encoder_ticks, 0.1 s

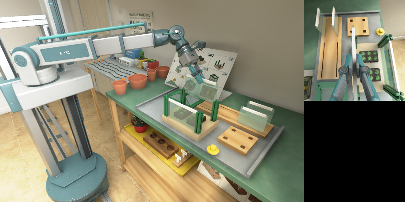R joints -48 95 113 115 -32 -68 -127, 661 507 1040, 66 0 -75, 0 -100 0, 6. Torso joints 656. Base. Camera 1058 -111 1343, -67 56 -49, 66 75 -4
1505,3133,113,115,1688,1274,599,6,656,0,0,2048

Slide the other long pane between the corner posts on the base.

1505,3092,112,114,1679,1309,622,0,656,0,0,2048
